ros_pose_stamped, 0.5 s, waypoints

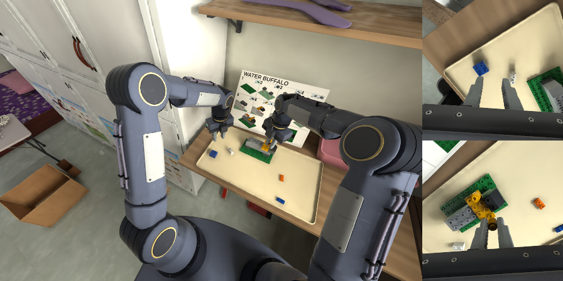R 551 -54 948, 0 0 -100, -60 -80 0, 15. L 503 173 950, 0 0 -100, 73 -69 0, 31. Base. Camera 44 29 1519, 58 23 -78, 37 -93 0
right_pose: {position: {x: 0.5506, y: -0.0540, z: 0.9485}, orientation: {x: 0.949, y: -0.316, z: 0.000, w: 0.003}}
right_gripper: {position: 0.0145}
left_pose: {position: {x: 0.5028, y: 0.1728, z: 0.9502}, orientation: {x: -0.919, y: -0.395, z: -0.001, w: 0.001}}
left_gripper: {position: 0.0310}
base: {forward: 0.0000, left: 0.0000, turn_left: 0.000}

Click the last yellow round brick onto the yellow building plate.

right_pose: {position: {x: 0.5503, y: -0.0473, z: 0.9337}, orientation: {x: 0.943, y: -0.333, z: 0.003, w: 0.000}}
right_gripper: {position: 0.0071}
left_pose: {position: {x: 0.5029, y: 0.1723, z: 0.9502}, orientation: {x: -0.919, y: -0.394, z: -0.001, w: 0.001}}
base: {forward: 0.0001, left: 0.0000, turn_left: 0.000}
